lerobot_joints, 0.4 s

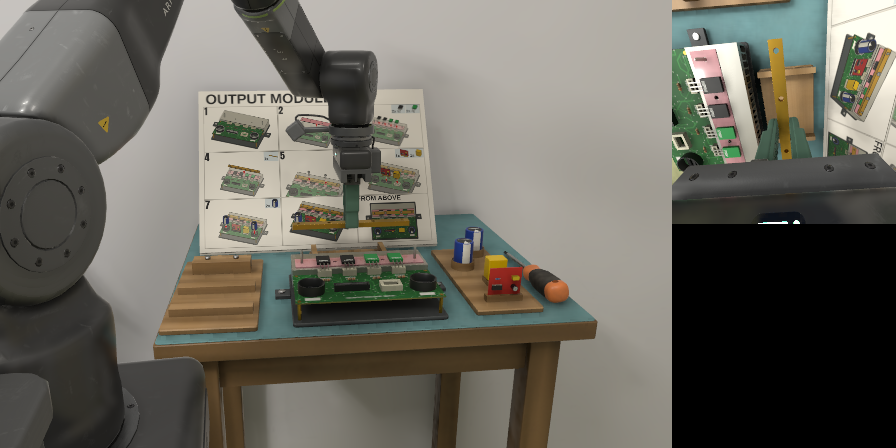R joints 30 54 70 0 56 -116, 538 -355 80, 0 0 -100, 100 -8 0, 13. Torso joints 455. Base. Camera -345 -162 360, 94 -18 -30, -19 -98 0
{"j1.pos": 30.3, "j2.pos": 54.1, "j3.pos": 69.9, "j4.pos": -0.2, "j5.pos": 55.8, "j6.pos": -115.6, "grip.pos": 12, "t1.pos": 454.6, "forward.pos": 0.0, "left.pos": 0.0, "turn_left.pos": 0.0}

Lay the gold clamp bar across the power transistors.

{"j1.pos": 34.1, "j2.pos": 47.5, "j3.pos": 82.9, "j4.pos": -0.2, "j5.pos": 49.8, "j6.pos": -119.3, "grip.pos": 0, "t1.pos": 454.5, "forward.pos": -0.1, "left.pos": 0.2, "turn_left.pos": 0.0}
